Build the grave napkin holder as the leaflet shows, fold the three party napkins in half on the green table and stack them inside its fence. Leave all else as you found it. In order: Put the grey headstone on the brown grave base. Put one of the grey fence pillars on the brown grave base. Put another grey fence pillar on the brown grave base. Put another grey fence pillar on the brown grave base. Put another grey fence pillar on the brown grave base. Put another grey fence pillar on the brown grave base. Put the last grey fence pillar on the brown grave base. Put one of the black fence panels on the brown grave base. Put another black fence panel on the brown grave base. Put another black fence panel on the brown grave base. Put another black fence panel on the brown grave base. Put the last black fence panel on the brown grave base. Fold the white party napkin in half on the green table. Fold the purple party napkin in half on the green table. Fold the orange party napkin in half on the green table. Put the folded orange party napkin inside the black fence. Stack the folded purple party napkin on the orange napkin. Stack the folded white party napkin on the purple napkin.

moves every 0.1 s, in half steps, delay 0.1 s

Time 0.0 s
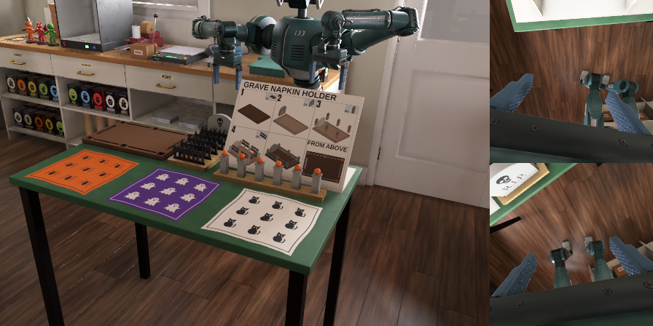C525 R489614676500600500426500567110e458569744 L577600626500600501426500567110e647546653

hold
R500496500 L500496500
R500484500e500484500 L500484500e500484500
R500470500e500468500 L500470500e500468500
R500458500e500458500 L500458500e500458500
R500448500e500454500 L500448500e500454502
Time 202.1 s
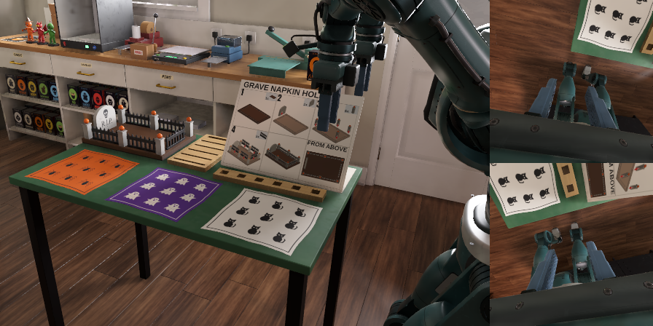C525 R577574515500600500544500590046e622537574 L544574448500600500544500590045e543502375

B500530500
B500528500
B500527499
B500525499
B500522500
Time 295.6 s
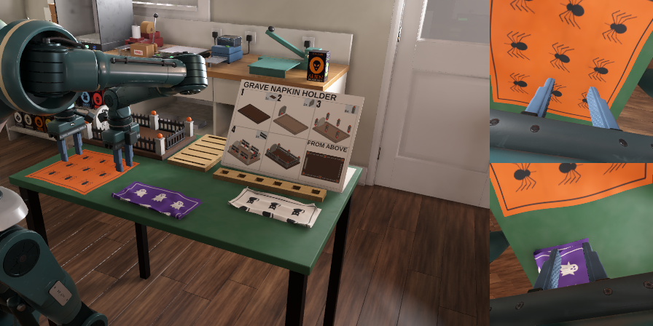C525 R415644547500600500543500590034e471562504 L367648568500600500458500409050e297567583

B501511500
B502511500
B501510500
B501510500
B501509500
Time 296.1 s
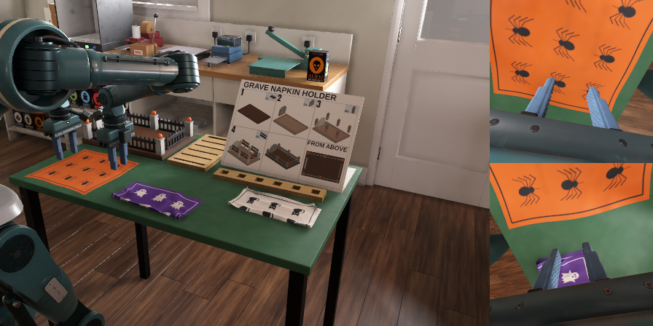C525 R410644550500600500543500590034e466562507 L362648571500600500458500409050e292567586

B501509500
B501508500
B501508500
B501507500
B501506500
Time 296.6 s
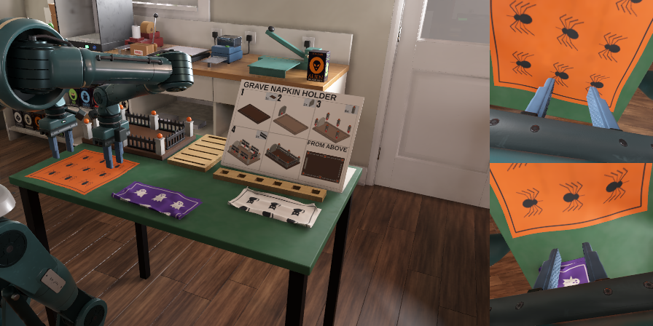C525 R406644552500600500543500590034e462562509 L358648573500600500458500409050e289567588

B501506500
B501505500
B501504500
B500503500
hold
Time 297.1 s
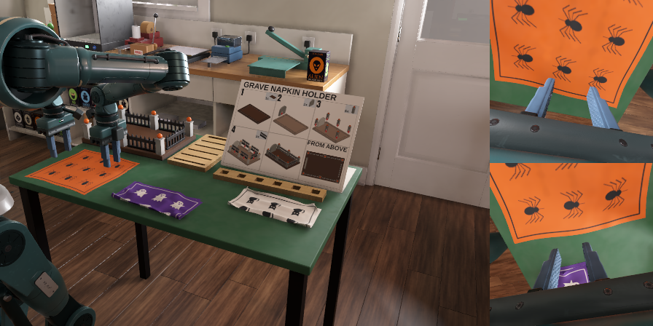C525 R404644554500600500543500590034e460562511 L356648575500600500458500409050e287567590

hold
hold
hold
hold
hold
hold
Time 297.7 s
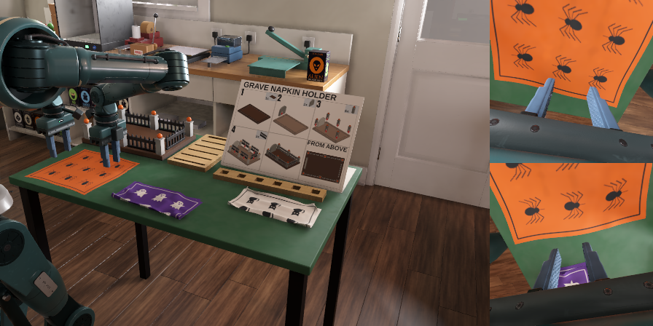C525 R404644553500600500543500590034e460562511 L356648574500600500458500409050e287567589

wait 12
R497504504500500500503 L497502504500500500486
R497508508 L495506507
R492516513 L492514513
R489524517 L489520519
R487528518 L489522520
R489528519 L489522520
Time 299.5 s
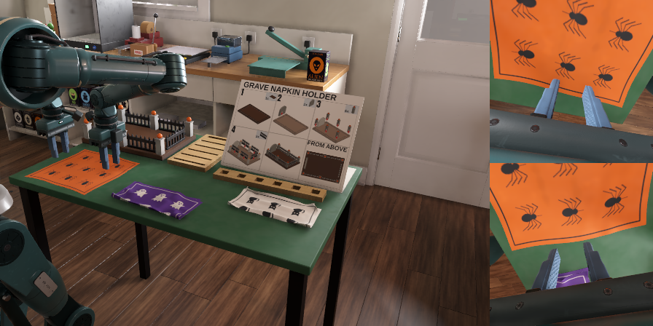C525 R403647556500600500543500590037e458564513 L355651577500600500458500409036e285568589

R492532513 L492526515
R497534508 L497528508
R497526504 L500522502500502500500
R500516500 L500514502
R500510500 L500510500
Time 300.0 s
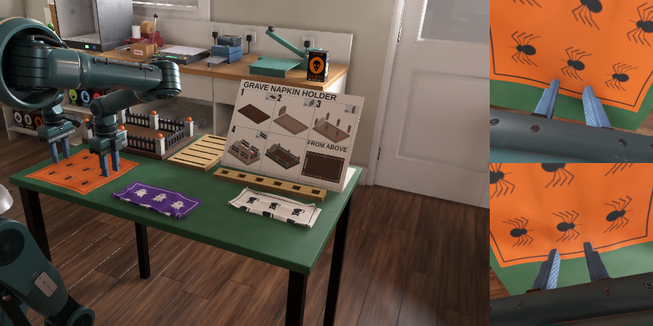C525 R401656559500600500543500590037e454569516 L353657580500600500457500410036e284571588

R500510500 L500510498
R500510500 L500508500
R500508500 L500508500
R500504500
R500502500498500500497
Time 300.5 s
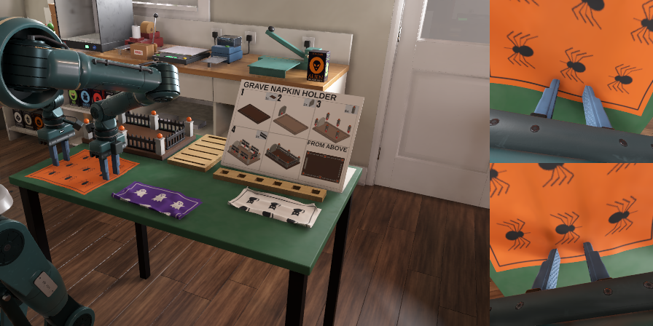C525 R401658559500600501543500590037e453570516 L353659580500600500457500410036e285572588

R500502500498500500496
R500502500500500500509
hold
hold
R500502500500500500495 L500506500500500500495
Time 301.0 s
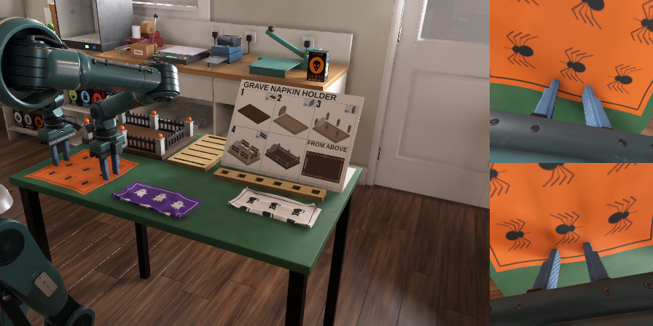C525 R401658559500600500543500590036e453570516 L353659580500600500457500410036e285572588

hold
R500504500
hold
R500504500498500500495 L500506502502500500494
hold
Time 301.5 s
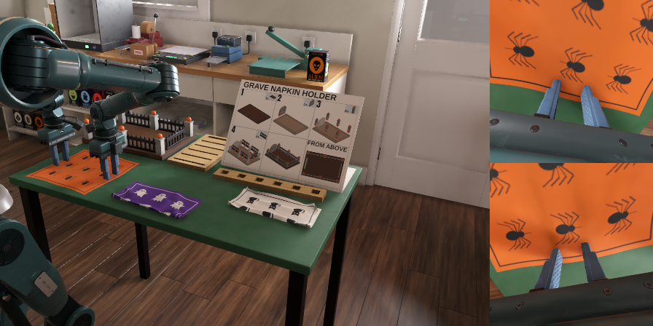C525 R401658559500600501543499590031e453570516 L353659580500600499457499410032e285572588

hold
hold
R500504500500500500495 L500506502500500500495
hold
hold
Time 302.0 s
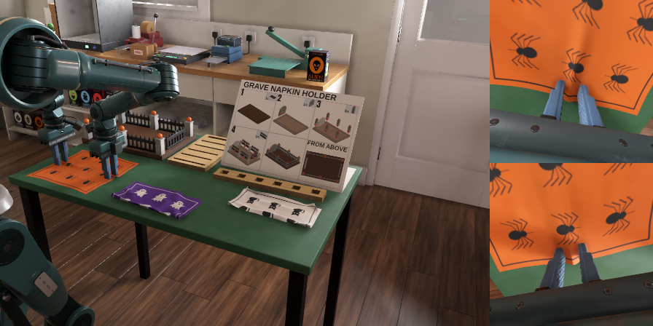C525 R401658559501600500543500590022e453570516 L353659580499600500457499410022e285572588

hold
R500504498500500502494 L500506502500500498494
hold
hold
hold
R500504500498500500495 L500506502500500500495
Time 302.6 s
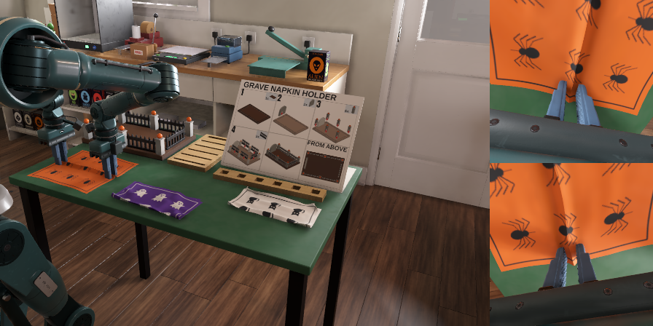C525 R401658559500600501543500590016e453570516 L353659580500600500457500410016e285572588

hold
hold
hold
R500504500500500500497 L500506500502500500496
R500504500500500500497
R500504498500500500497 L498506500
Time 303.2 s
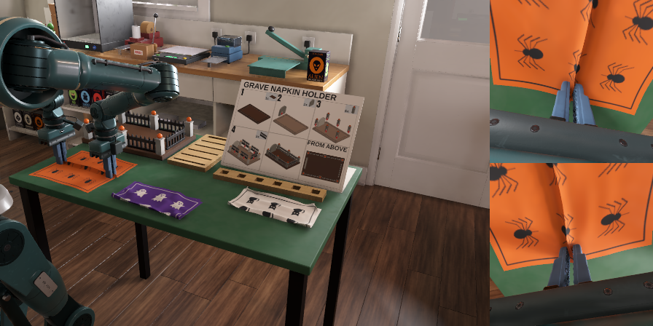C525 R401658559500600500543500590007e453570516 L353659580500600500458500409005e285572588

hold
R500504500500500500506
R500504500500500500495 L498506500500500500495
hold
hold
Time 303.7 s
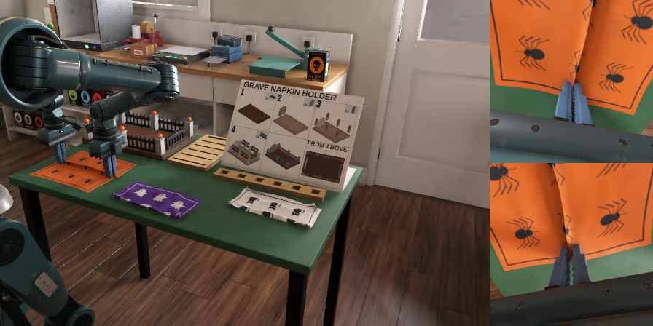C525 R400658559500600501543499590003e453570516 L353659580500600500457501410002e285572588

hold
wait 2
R502498500 L500502502
R502492500 L500496502
R502482500 L500484502
R500472500 L500472500
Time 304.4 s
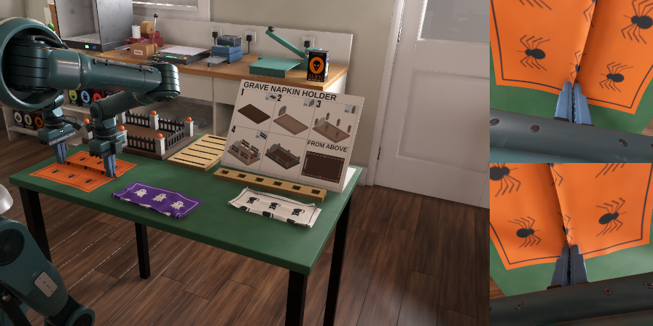C525 R401656559500600501543499590002e454569516 L353658580500600500457500410002e284571588

R500468500498500500500 L498466500
R502468500e506476501 L500466500500500502500
R502468500e506476501 L500468500
R500470500e506480499 L500470500
R500468500 L500470502
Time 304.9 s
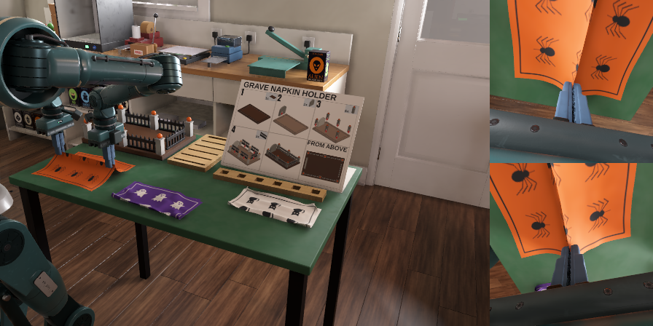C525 R401647559500600500543500590002e455564516 L353649580500600500457500410002e283567589

R500468500 L500468500
R500468500 L500468500
R502470500 L500468502e495480503
R500470502 L500470502498500500500e497478504
R500468502 L500470502
